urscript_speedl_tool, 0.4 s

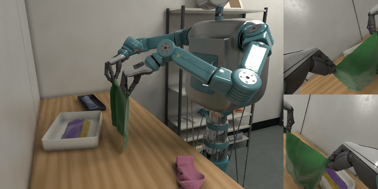R -144 234 1045, -4 94 -33, -84 -21 -50, 0, tips 14 42 124, 22 48 125, 4 48 125. L -59 235 838, -26 94 20, 95 21 24, 0, tips 16 -41 125, 23 -51 126, 4 -46 124. Base. Camera 532, -1 29 96, 100 2 0

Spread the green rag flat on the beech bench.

speedl(in_tool([0.000, 0.000, 0.000, 0.00, 0.00, 0.00]), a=5) # right
rq_move(255) # right
set_thumb([0.000, 0.000, 0.000]) # right
set_index([0.000, 0.000, 0.000]) # right
set_middle([0.000, 0.000, 0.000]) # right
speedl(in_tool([0.000, 0.000, 0.000, 0.00, 0.00, 0.00]), a=5) # left
rq_move(255) # left
set_thumb([0.000, 0.000, 0.000]) # left
set_index([0.000, 0.000, 0.000]) # left
set_middle([0.000, 0.000, 0.000]) # left
set_base([0.000, 0.000, 0.000])
